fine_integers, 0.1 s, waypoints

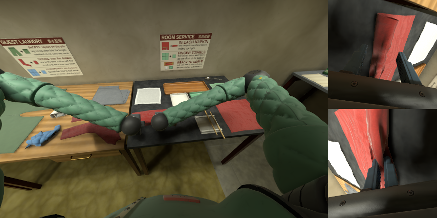R 598 -31 833, 62 -1 -79, -79 1 -62, 8. L 564 95 872, 62 -2 -79, 79 -1 62, 56. Base. Head -7 46. Camera 143 -9 1432, 69 -8 -72, -12 -99 0
59794,-3141,83340,-18280,18520,-6396,838,56392,9480,87192,18466,18231,6187,5574,0,0,0,-1217,7997

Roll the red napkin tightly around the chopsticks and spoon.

59786,-3172,83426,-18420,18682,-6163,780,56566,9512,87238,18582,18342,6061,5574,-3,-1,-6,-1229,7996
